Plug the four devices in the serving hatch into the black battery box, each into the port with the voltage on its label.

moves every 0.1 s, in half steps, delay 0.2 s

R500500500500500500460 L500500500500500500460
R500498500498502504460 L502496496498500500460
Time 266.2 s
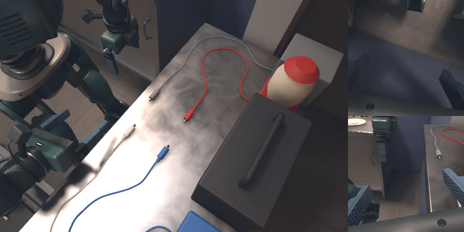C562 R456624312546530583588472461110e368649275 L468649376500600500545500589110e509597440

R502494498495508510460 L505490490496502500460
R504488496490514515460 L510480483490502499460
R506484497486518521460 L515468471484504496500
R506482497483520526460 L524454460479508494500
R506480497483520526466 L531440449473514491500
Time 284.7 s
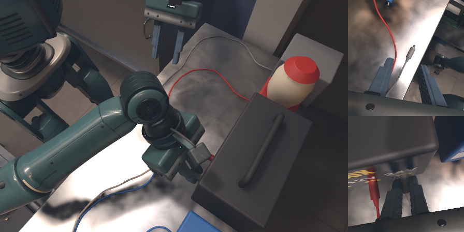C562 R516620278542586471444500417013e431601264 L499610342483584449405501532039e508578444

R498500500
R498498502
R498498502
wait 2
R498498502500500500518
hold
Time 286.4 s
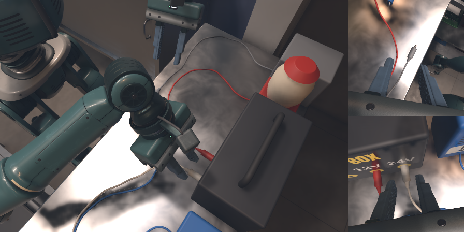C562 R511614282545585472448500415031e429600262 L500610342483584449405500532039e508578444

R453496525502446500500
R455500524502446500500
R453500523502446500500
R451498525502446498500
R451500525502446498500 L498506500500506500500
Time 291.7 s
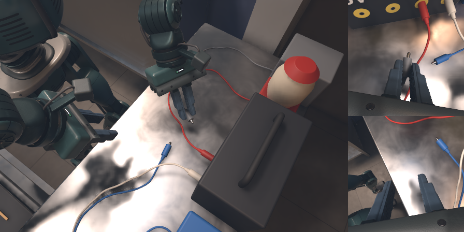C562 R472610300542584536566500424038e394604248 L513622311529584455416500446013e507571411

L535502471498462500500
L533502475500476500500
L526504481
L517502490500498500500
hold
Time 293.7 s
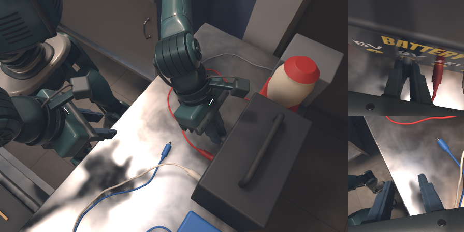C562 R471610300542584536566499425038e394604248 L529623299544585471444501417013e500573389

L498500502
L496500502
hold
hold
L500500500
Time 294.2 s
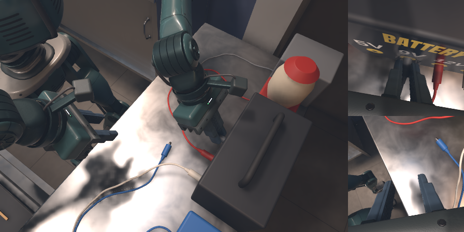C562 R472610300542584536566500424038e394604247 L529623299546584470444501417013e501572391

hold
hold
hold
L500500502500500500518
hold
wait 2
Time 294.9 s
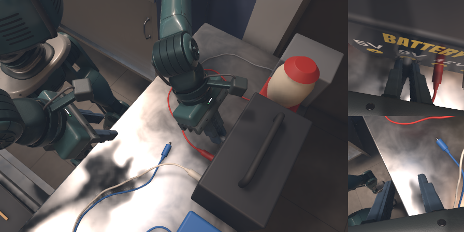C562 R472610300542584536566500424038e394604248 L529623299545584470444501417013e501572391

hold
hold
L494492501
L483474510
L471458529500504500500
L460454558500512500500
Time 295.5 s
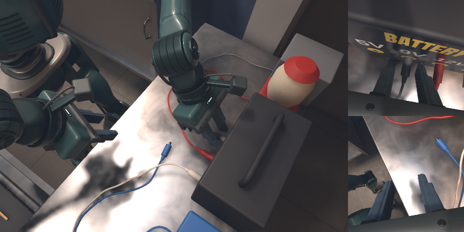C562 R472610300542584536566500424038e394604248 L529622299545584470444501417031e501572391

R508502497500496500500 L453462584500520500540
R527506489500488500500 L456476600500530502540
R551514477500476500500 L457490608500540502540
R574522463500464500500 L458496612500542502536
R587526459500460500500 L456496612500542500500
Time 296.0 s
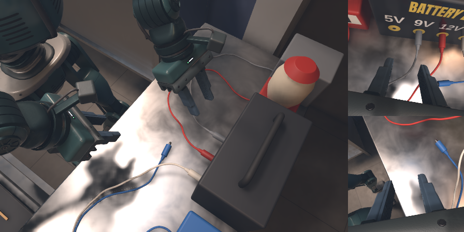C562 R474611299540584537568500427038e395604248 L519612316541584463433500426044e506565411

R583522458500462500500 L457496610502542500500
R566518465498468500500 L457498604502540502500e479518625
R547512475498478500500 L462498593502532502500
R528508485498486500500 L470498575500520500500
R513504491 L480498554500510500500
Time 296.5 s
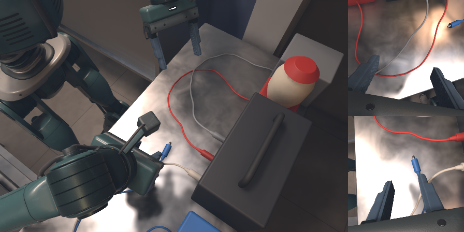C562 R492616290527583548587501451038e413606254 L509611342526584452412500452080e505569446

L488500535
R500500500 L494500516
hold
hold
hold
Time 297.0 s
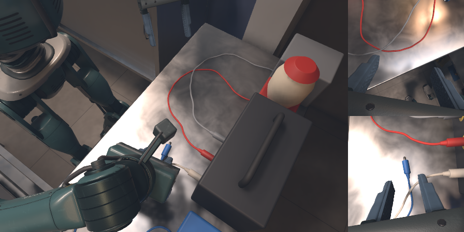C562 R497617287522584550591500459038e418605256 L503610358520583448407500464080e500572460

hold
R508508517500500500491
R517520534
R518540540
R517554534
R510552521
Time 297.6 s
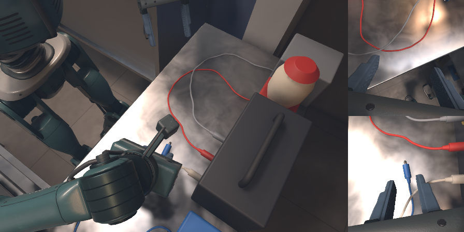C562 R499619290522584550591500459028e419606257 L503610357519584449407500464080e500572460

R505542511
R502528504
R500518502
R500508500
hold
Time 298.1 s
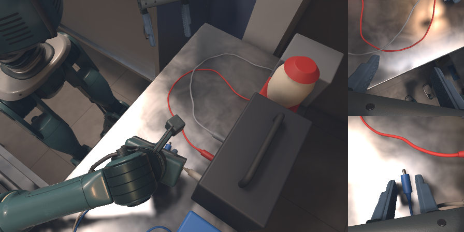C562 R502631296522584550591500459029e419611259 L503610357519584449407500464080e500572460

hold
R500506500500500500472
hold
hold
hold
hold
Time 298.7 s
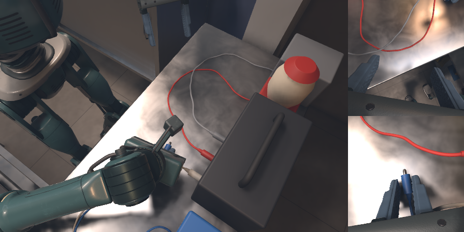C562 R501631296523584550591499459015e419612259 L502610357520584449407500464080e500572460

hold
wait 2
R506484503500504502500
R514462505500508502500
R519446510500524500500
R523446512500542498500
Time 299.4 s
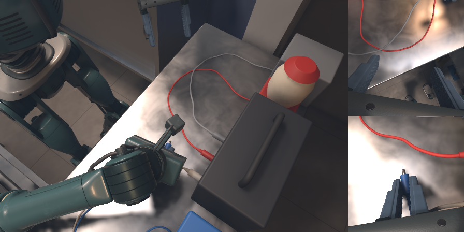C562 R502629296523584549590500457013e419611259 L503611357519584449407500464080e500572460

R525454513500552498500
R525466515500554500500
R526476517500554500500
R528480519500554500500
R530486519500554500500
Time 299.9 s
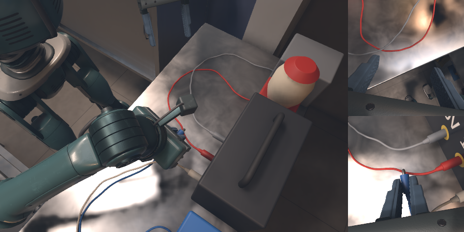C562 R508617300541584536566500425013e422606258 L503610357519584449407500464080e500572460

R530490521500554498500
R528496523500554500500
R528498521500554500500
R528500521500554500500
R528500521500556500500
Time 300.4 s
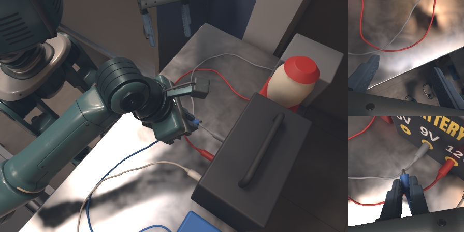C562 R516615305553584513523500403013e428603262 L503610357519584449407500464080e500572460

R526500521500556500500
R526502521500554498500
R526502519500554498500
R528506517500552500500
R533512515500546500500
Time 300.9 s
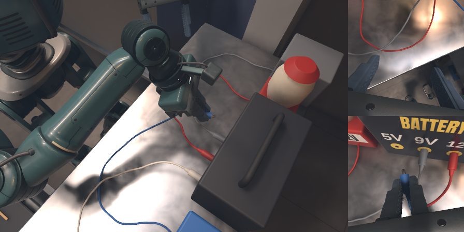C562 R523615311553583486473501404013e440600272 L503610357520584449407500464080e500572460

R537520512500538500500
R532522503500522500500
R524520496500508500500
R513512493
R504504496
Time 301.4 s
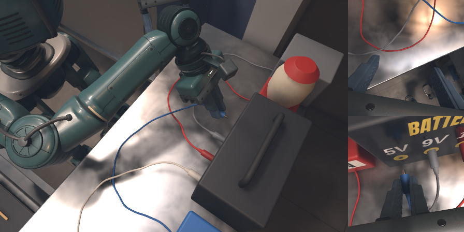C562 R531619313545584469444500417013e450597286 L503610358519584449407500464080e500572460

hold
hold
R506502497498502500500
R511502491498502502500
R515502489
R513500491
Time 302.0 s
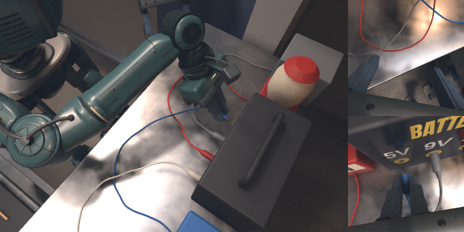C562 R533620313546584470444501417013e450598287 L503610357519584449407500464080e500572460

R515500491
R515500489
R520500486
R524500482
R522500484
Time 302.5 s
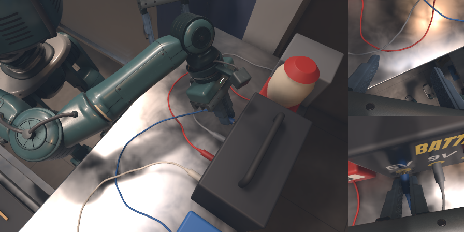C562 R536620310544584469443499418013e451596289 L502610358520584449407500464080e500572460

hold
R509500493
R502500498
R498500500
R496500502
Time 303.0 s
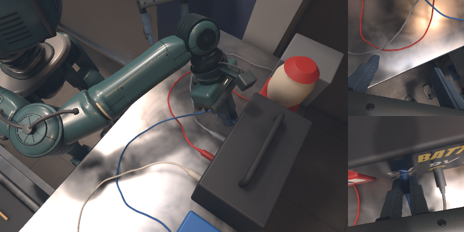C562 R537620310543585469443499418013e452596290 L502610358520584449407500464080e500572460

hold
hold
R498500502500500500518
hold
hold
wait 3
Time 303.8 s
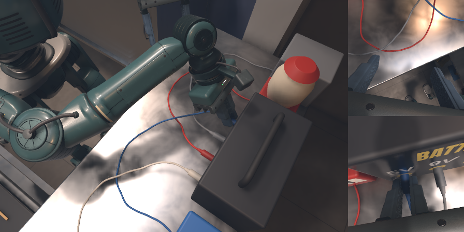C562 R537620309545584469443500418013e451596289 L503610357519584449407500464080e500572460

hold
hold
R498498502
R487480507
R473458513
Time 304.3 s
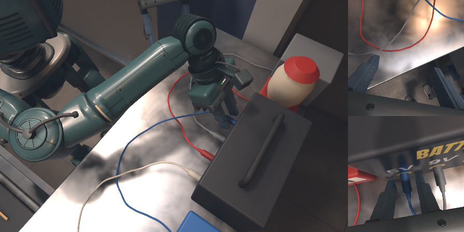C562 R537620310545584469443500418031e451596289 L503610357519584449407500464080e500572460

R446440515
R424432514500500500540e480456458
R417440506500500500540e471440449
R420456500500500502540e467442450
R438472498502500502538e472454463
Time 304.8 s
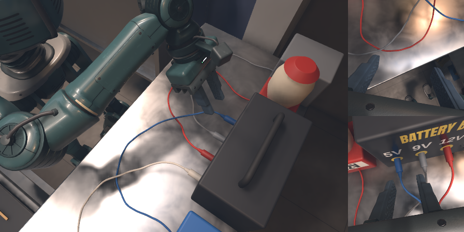C562 R524607313546583469443500418037e449591284 L503611357519584449407500464080e500573460

R460484498e478464476
R480492500e487474489
Re496488498
hold
hold
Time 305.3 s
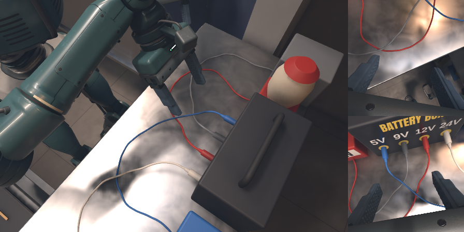C562 R512602313545584469443500418080e442580275 L503611357519584449407500464080e500573460

hold
hold
hold
hold
hold
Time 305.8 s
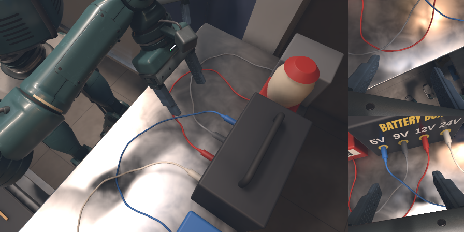C562 R512602313545584469443500418080e442579275 L503610357519584449407500464080e500573460

hold
hold
hold
hold
hold
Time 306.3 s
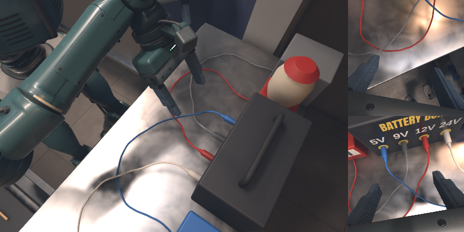C562 R512602313545584469443500418080e442579275 L503610357519584449407500464080e500573460

done
